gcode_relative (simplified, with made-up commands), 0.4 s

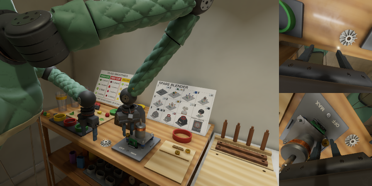R 417 -400 69, 0 0 -100, -64 77 0, 30. L 356 -204 48, 0 -1 -100, -29 -96 1, 74. Base. Camera -314 -654 524, 93 25 -28, 27 -96 3

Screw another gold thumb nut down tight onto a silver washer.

T1 G91 G1 X0.1 Y1.0 Z0.1 A0.0 B0.3 C49.3 S29.9
T2 G91 G1 X0.4 Y0.8 Z0.0
